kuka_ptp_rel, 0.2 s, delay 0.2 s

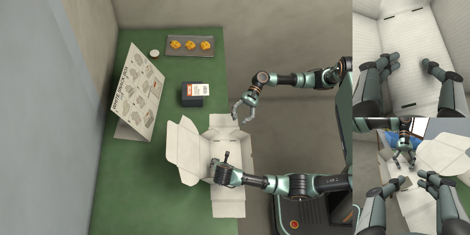R joints -3 31 106 100 -59 4, 503 -170 897, 44 87 -22, 88 -38 27, 25, tips 0 -22 145, 12 21 147, -12 20 146. L joints 34 -9 68 30 -102 -5, 572 27 802, -6 -59 -81, -96 25 -11, 46, tips 0 31 144, 12 -32 146, -12 -31 146. Torso joints 641. Base. Camera 653 796 2368, 9 -55 -83, -100 -7 -6

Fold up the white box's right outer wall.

R: PTP_REL {A1 -5.94, A2 -0.62, A3 -0.07, A4 6.38, A5 6.90, A6 -4.07}
L: GRIP(48.4)
